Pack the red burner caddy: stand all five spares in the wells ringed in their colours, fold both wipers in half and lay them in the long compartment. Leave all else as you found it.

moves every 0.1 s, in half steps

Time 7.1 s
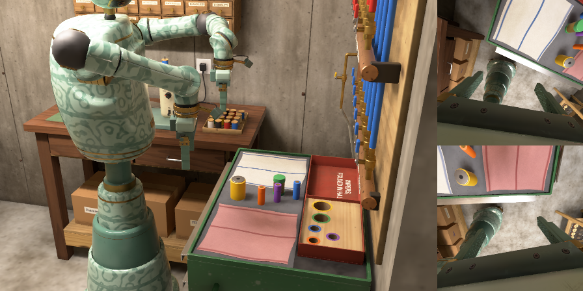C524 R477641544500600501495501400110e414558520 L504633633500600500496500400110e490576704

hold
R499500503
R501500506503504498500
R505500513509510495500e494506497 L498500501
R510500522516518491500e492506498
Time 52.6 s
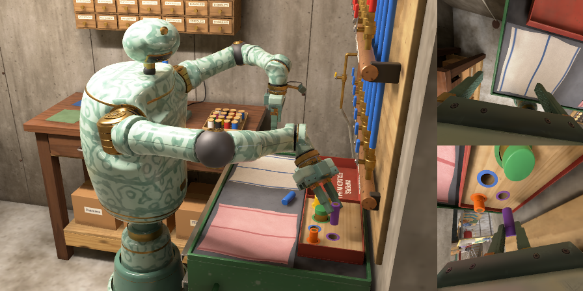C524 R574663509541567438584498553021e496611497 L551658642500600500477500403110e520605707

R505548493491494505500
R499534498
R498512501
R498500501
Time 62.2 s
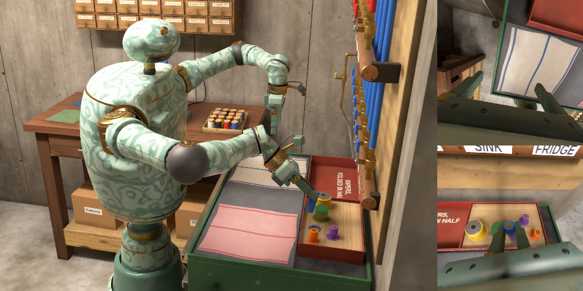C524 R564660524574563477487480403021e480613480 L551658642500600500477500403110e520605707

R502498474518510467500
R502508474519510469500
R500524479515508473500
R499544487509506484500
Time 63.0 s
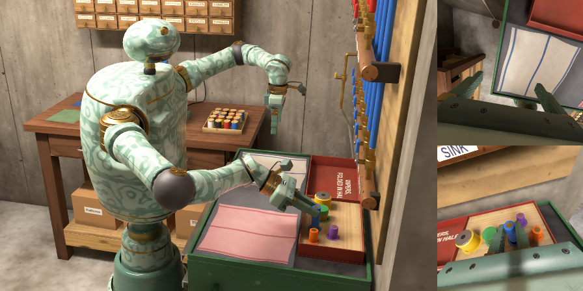C524 R564668518586547479476500403021e473625475 L551658642500600500477500403110e520605707

hold
hold
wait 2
R498504501
R498508501e504498503
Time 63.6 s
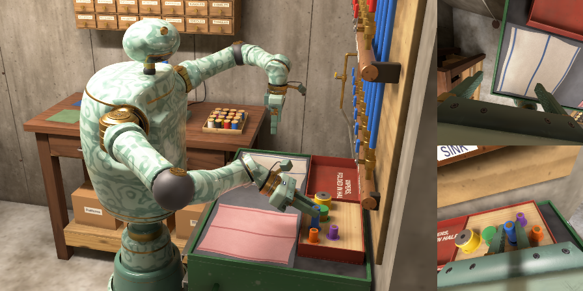C524 R564669519586547479476500403021e473625475 L551658642500600500477500403110e520605707

R498512501
R500516500
R498528501
R500534500
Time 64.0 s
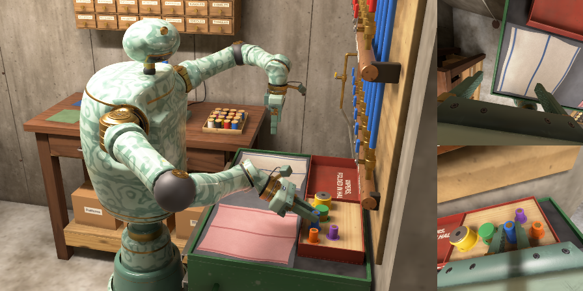C524 R564673519586547479476500403021e474627476 L551658642500600500477500403110e520605707

R498530501
R498520501
R498510501
hold
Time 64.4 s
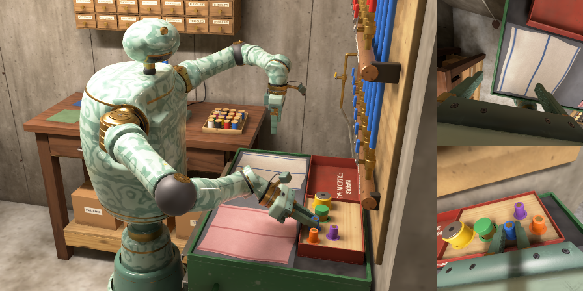C524 R564677519586547479476500403021e474629476 L551658642500600500477500403110e520605707

hold
R500500500500500500509 L500506500500484500495
R500494500 L500514500500468500490
R500460500e497476495 L500520500500462500500
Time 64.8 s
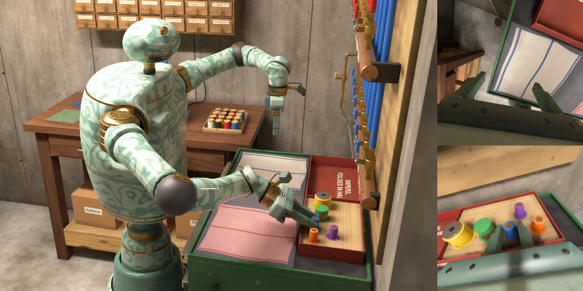C524 R564676519586547479476500403030e474629476 L551660642500600500492500400100e520606707

R498424505500498500500e496456493 L500518500500462500495
R493424524495488507500 L500518500500462500500
R488448545491478516500 L500518500499464498495
R486476558489474522500 L500518500500464500500
